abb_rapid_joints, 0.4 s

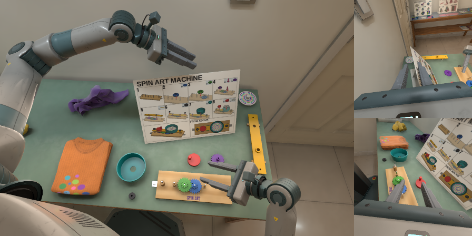R joints 12 30 -7 125 -95 94 -45, 436 -130 107, -2 79 -61, 100 2 0, 57. L joints 77 47 -66 107 -95 50 1, 701 96 324, 45 -69 -56, -84 -55 1, 33. Torso joints 632. Base. Camera 217 -143 832, 43 27 -86, 52 -86 -2
T_ROB_R: MoveAbsJ [12.2,30.4,-7.5,125.3,-94.5,94.3,-45.3], vmax, fine, tool0;
T_ROB_R: g_MoveTo 56.7;
T_ROB_L: MoveAbsJ [77.3,46.9,-66.5,106.8,-95.2,50.0,1.2], vmax, fine, tool0;
T_ROB_L: g_MoveTo 32.6;
Set_torso [632.5];
Set_base [0.0,0.0,0.0];

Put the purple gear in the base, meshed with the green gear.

T_ROB_R: MoveAbsJ [14.4,29.5,-4.9,115.2,-99.4,89.5,-46.9], vmax, fine, tool0;
T_ROB_L: MoveAbsJ [72.4,46.8,-66.2,95.6,-92.8,44.8,-9.5], vmax, fine, tool0;
T_ROB_L: g_MoveTo 34.2;
